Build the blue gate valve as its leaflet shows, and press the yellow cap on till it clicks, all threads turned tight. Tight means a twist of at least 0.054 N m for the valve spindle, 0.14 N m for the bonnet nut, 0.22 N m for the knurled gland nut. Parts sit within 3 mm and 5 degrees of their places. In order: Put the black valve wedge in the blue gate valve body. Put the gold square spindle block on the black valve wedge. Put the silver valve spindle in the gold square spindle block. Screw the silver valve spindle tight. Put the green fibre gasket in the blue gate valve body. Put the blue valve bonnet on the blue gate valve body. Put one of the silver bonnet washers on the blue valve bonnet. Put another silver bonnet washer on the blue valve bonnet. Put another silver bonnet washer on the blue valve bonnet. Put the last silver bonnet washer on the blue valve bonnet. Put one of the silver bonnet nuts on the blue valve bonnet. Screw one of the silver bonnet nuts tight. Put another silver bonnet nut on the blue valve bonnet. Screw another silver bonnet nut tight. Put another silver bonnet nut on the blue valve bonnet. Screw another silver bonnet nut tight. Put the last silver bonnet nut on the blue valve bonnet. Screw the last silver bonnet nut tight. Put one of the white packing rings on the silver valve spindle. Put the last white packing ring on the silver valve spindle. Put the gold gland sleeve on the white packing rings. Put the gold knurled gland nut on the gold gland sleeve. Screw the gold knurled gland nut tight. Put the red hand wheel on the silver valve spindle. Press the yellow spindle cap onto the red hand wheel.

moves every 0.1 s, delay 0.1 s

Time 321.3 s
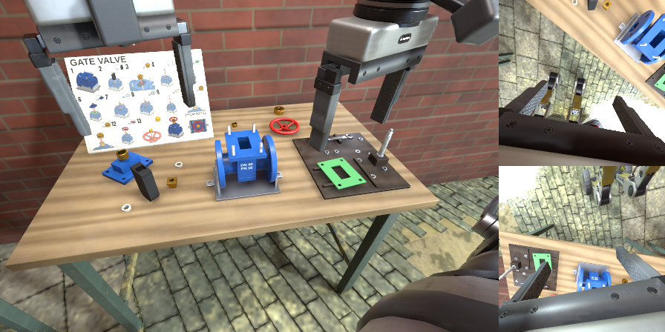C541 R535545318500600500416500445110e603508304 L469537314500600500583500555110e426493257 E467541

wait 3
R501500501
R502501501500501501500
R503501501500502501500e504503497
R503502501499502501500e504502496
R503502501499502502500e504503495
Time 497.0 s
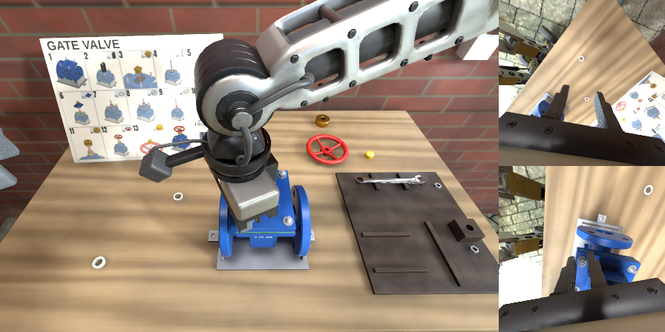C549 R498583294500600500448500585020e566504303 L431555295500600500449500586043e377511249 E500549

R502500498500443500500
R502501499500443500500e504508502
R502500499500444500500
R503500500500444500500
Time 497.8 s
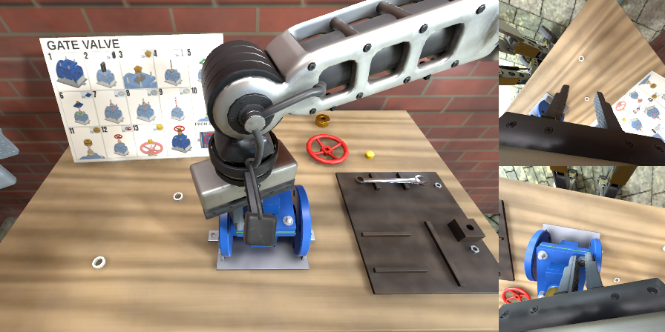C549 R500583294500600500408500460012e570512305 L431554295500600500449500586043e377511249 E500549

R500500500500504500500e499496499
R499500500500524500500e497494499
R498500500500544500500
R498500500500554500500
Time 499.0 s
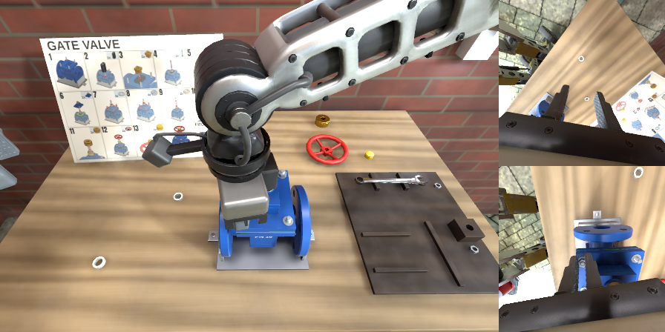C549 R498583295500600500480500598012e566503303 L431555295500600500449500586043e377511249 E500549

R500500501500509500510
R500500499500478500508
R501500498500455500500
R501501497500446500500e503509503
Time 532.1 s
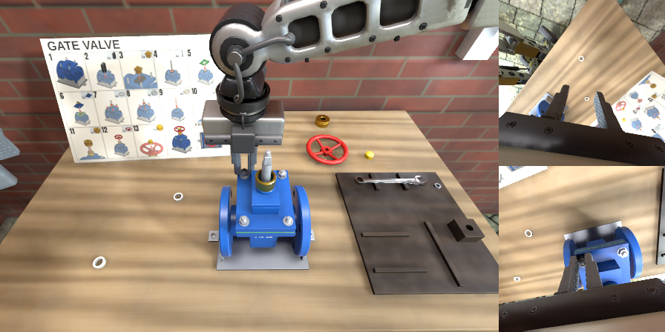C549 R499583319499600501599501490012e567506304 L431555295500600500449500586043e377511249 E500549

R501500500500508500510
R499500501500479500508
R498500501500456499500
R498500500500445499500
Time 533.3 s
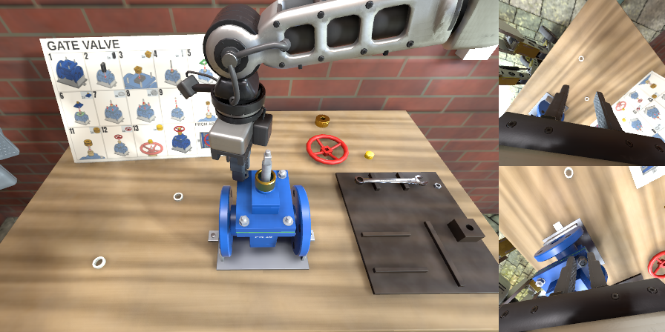C549 R498583318500600500517500599020e568513305 L431555295500600500449500586043e377511249 E500549

R500500500500488500500
hold
R500500500500504500500
R500500501500524500500e498494499
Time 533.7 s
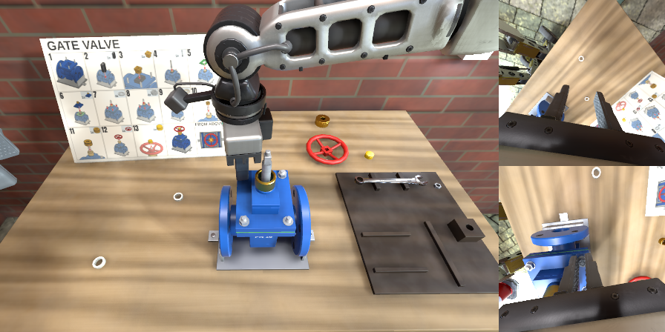C549 R498583318500600500487500599012e568514306 L431555295500600500449500586043e377511249 E500549

R500500502500544500500
R500500503500554500500
R501500503500556500500
R501500503500557500500e499490497
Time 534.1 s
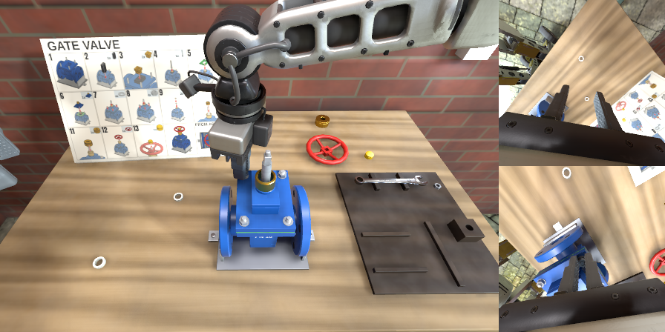C549 R498583318500600500540500592012e567512305 L431555295500600500449500586043e376511249 E500549

R502500502500557500500
R502500502501556500500
R503500502501556500500
R503500501500556500500
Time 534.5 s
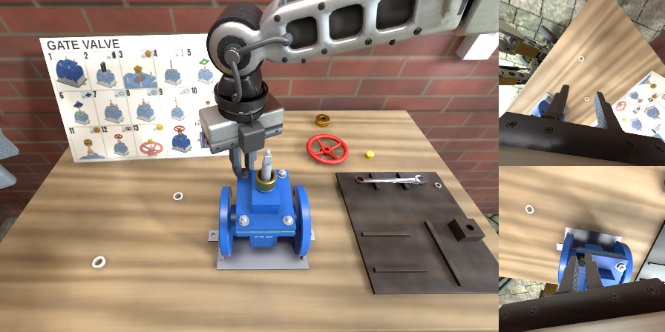C549 R499583319500600500595500531012e567508304 L431554295500600500449500586043e377511249 E500549

R503500501500553500500
R502500501500533499500
R501500501500508499510
R500500501501479500508
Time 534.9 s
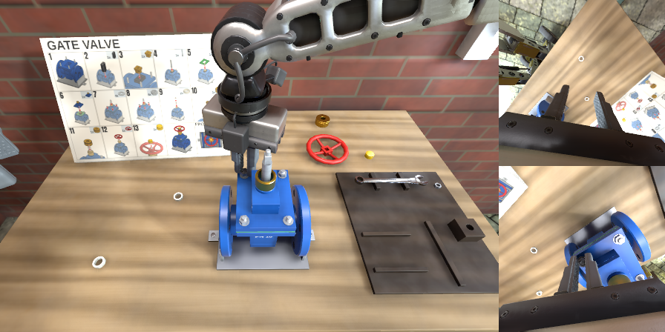C549 R500583319500600500593500463012e566505303 L431554295500600500449500586043e377511249 E500549

R499500500500456500500e500505502
R497500500500445500500
R497500500500443500500
R498501499500444500500
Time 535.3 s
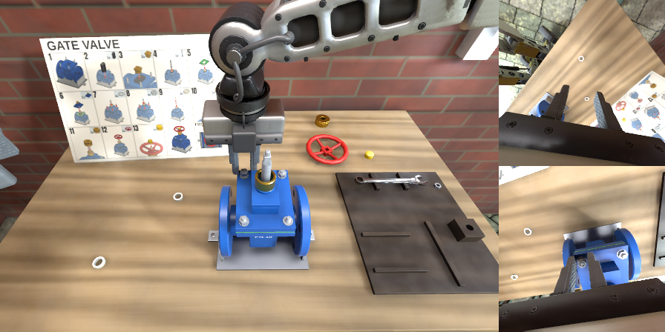C549 R499583319500600500600500504020e566507304 L431555295500600500449500586043e377511249 E500549

R498500498500444500500
R498500497500444500500
R499500498500443500500
R499500498500443500500e501505501
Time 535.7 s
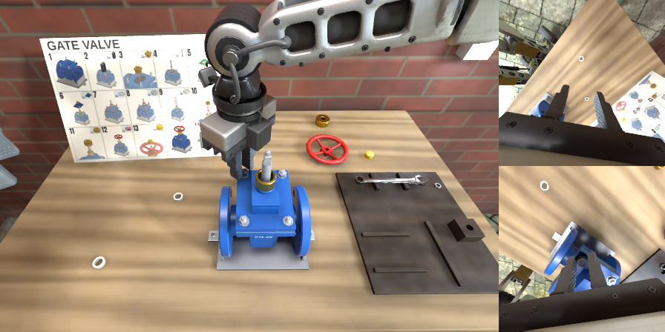C549 R498583319500600500556500583020e567512305 L431555295500600500449500586043e377511249 E500549

R500500498500448500487
R499500498500467500500
hold
R500501500500498500500
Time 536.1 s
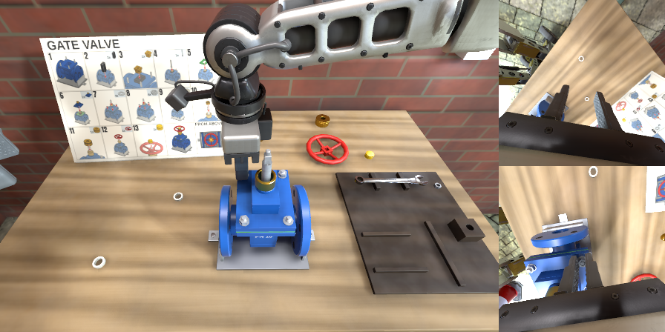C549 R498583318500600500489500599012e568514306 L431555295500600500449500586043e377511249 E500549

R500501500500504500500
R500500501500523500500
R500500502500544500500
R501500503500555500500
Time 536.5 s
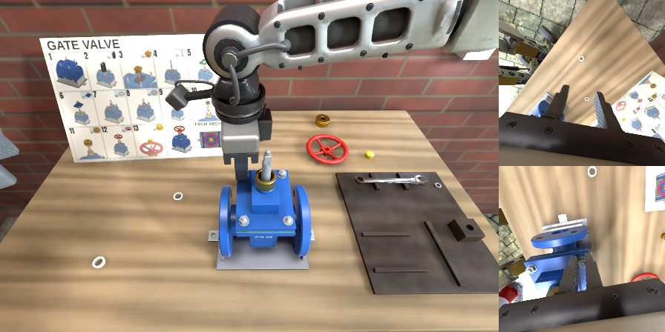C549 R498583318500600500493500600012e567514306 L431555295500600500449500586043e377511249 E500549

R501500503500556500500e498490498
R502500503501556500500
R502500502501557500500
R502500502500557500500
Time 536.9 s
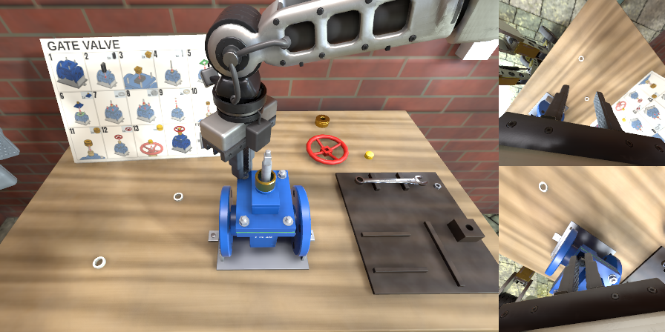C549 R498583319500600500574500568012e567510305 L431555295500600500449500586043e377511249 E500549

R503500501500556500500
R503500501500556500500
R503500500500553499500e497488496
R502500500500533499500
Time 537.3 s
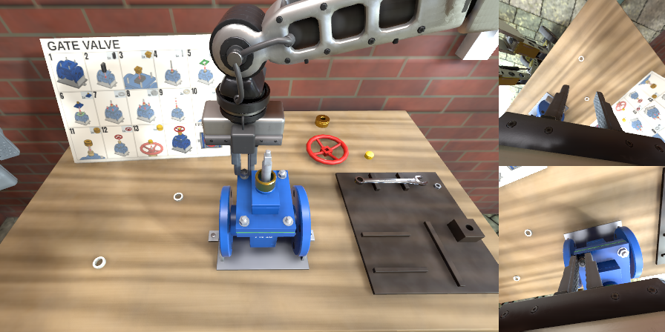C549 R499583319499600500600501501012e567507304 L431555295500600500449500586043e377511249 E500549

R501500501500512499500
hold
hold
R500500501500476500510
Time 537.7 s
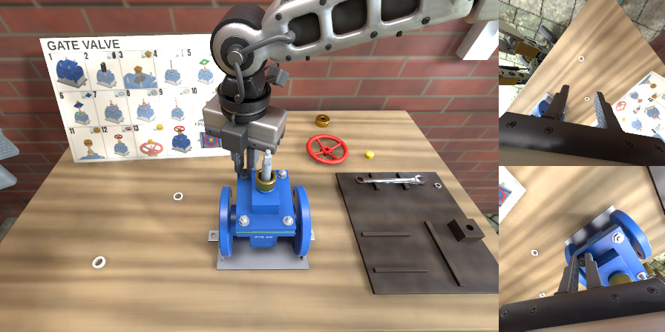C549 R500583319500600500592500461012e566505303 L431555295500600500449500586043e377511249 E500549

R498500501500453500508
R497501500500444500500
R497500499501444500500
R498500499501444500500
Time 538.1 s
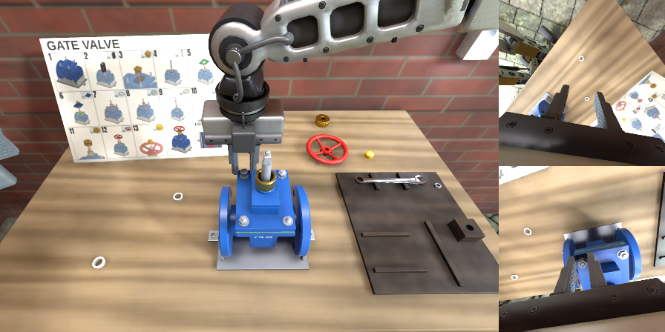C549 R499583319500600500600500504020e567508304 L431555295500600500449500586043e376511249 E500549

R498500498500443500500e500506502
R498500498500443500500
R499500498500444500500
R500501498500444500500
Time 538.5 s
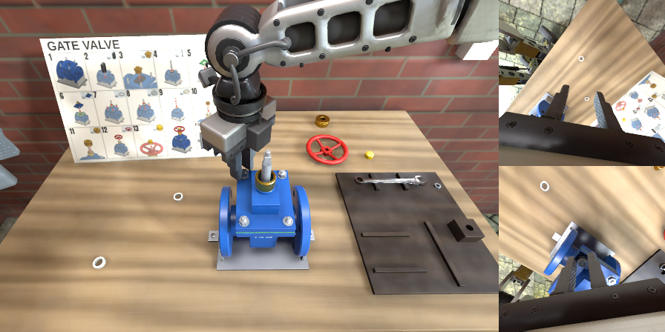C549 R498583319500600500555500583020e567511305 L431555295500600500449500586043e377511249 E500549

R499500498500447500487
R500500498500467500500
R500500500500488500500
hold
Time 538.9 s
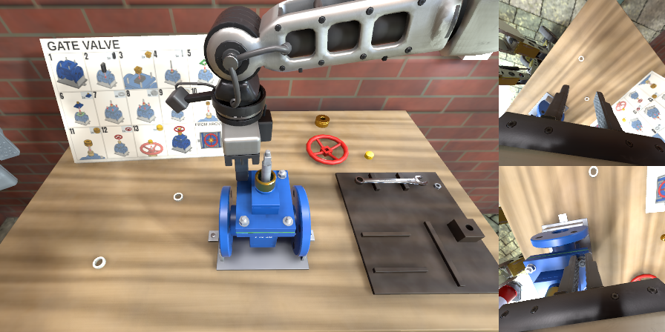C549 R498583318500600500489500599012e568515306 L431555295500600500449500586043e377511249 E500549

R500500500500504500500
R500500501500524500500
R500500502500544500500e498491498
R500500503500554500500
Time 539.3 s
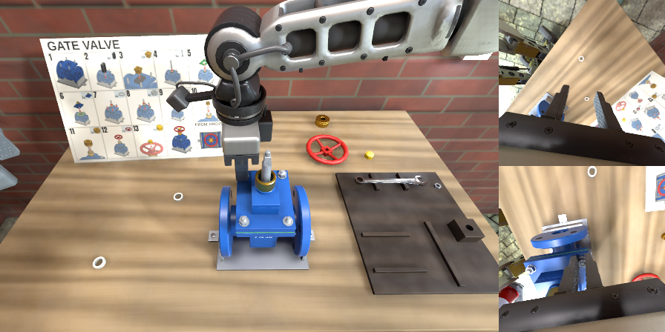C549 R498583318500600500501500600012e568515306 L431555295500600500449500586043e377511249 E500549

R501500503500556500500
R501500503500556500500
R502500502500556500500
R502500502500557500500
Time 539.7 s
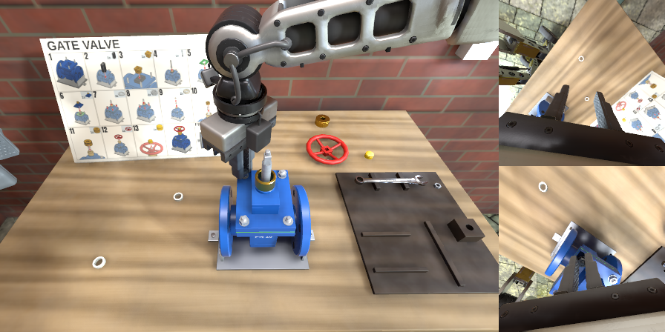C549 R498583319500600500574500568012e567511305 L431555295500600500449500586043e376511249 E500549

R503500502500557500500
R503500501500556500500e497487496
R503500501500552499500
R502500501500533499500
